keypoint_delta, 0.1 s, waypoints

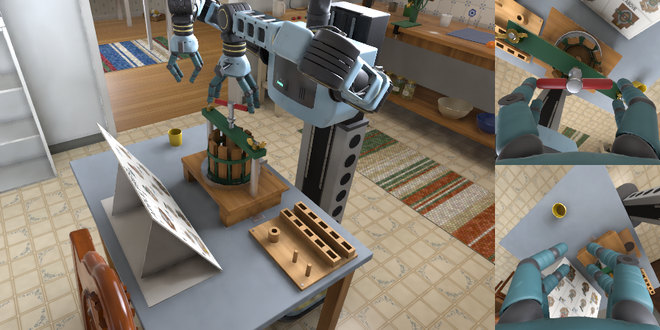R -181 443 1085, 0 100 -1, 100 0 -5, 25, tips 19 -21 131, 19 21 131, -19 21 131, -19 -20 131. L -23 436 899, 0 100 -2, -90 0 44, 112, tips 18 64 131, 19 -64 131, -19 -64 131, -19 64 131. Base. Camera 734, 2 59 81, 100 -4 0

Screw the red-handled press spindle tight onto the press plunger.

R500500500495500501504500501t500500500i500500500m500500500r500500500 L499484502499500499500500500t500501500i500500500m500500501r500499501 B500500500
